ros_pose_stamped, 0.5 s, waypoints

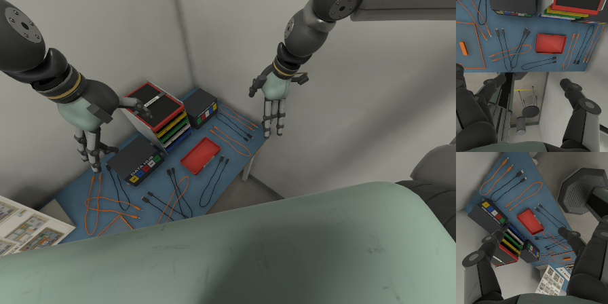R 468 -180 365, 16 18 -97, -97 -14 -18, 93, tips 0 -58 145, 23 103 129, 0 52 147, -23 103 129. L 392 180 427, 10 -11 -99, 64 -76 15, 93, tips 0 59 146, 23 -102 129, 0 -52 147, -23 -102 129. Base. Camera 119 -12 754, 47 -9 -88, -19 -98 0
right_pose: {position: {x: 0.4676, y: -0.1797, z: 0.3645}, orientation: {x: -0.754, y: 0.646, z: -0.001, w: 0.121}}
right_gripper: {position: 0.0927}
right_thumb: {thumb_x: 0.0000, thumb_y: -0.0585, thumb_z: 0.1454}
right_index: {index_x: 0.0230, index_y: 0.1028, index_z: 0.1290}
right_middle: {middle_x: 0.0000, middle_y: 0.0520, middle_z: 0.1466}
right_ring: {ring_x: -0.0230, ring_y: 0.1028, ring_z: 0.1290}
left_pose: {position: {x: 0.3918, y: 0.1801, z: 0.4270}, orientation: {x: 0.937, y: 0.341, z: 0.028, w: 0.070}}
left_gripper: {position: 0.0932}
left_thumb: {thumb_x: 0.0000, thumb_y: 0.0586, thumb_z: 0.1457}
left_index: {index_x: 0.0230, index_y: -0.1024, index_z: 0.1287}
left_middle: {middle_x: 0.0000, middle_y: -0.0523, middle_z: 0.1469}
left_ring: {ring_x: -0.0230, ring_y: -0.1024, ring_z: 0.1287}
base: {forward: 0.0000, left: 0.0000, turn_left: 0.000}

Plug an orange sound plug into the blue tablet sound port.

right_pose: {position: {x: 0.4901, y: -0.1831, z: 0.3029}, orientation: {x: -0.966, y: 0.252, z: -0.041, w: 0.048}}
right_gripper: {position: 0.0599}
right_thumb: {thumb_x: 0.0000, thumb_y: -0.0445, thumb_z: 0.1435}
right_index: {index_x: 0.0230, index_y: 0.1028, index_z: 0.1291}
right_middle: {middle_x: 0.0000, middle_y: 0.0309, middle_z: 0.1312}
right_ring: {ring_x: -0.0230, ring_y: 0.1028, ring_z: 0.1291}
left_pose: {position: {x: 0.4094, y: 0.1948, z: 0.4220}, orientation: {x: 0.734, y: 0.661, z: 0.005, w: 0.157}}
left_gripper: {position: 0.0599}
left_thumb: {thumb_x: 0.0000, thumb_y: 0.0444, thumb_z: 0.1452}
left_index: {index_x: 0.0230, index_y: -0.1024, index_z: 0.1286}
left_middle: {middle_x: 0.0000, middle_y: -0.0308, middle_z: 0.1469}
left_ring: {ring_x: -0.0230, ring_y: -0.1024, ring_z: 0.1286}
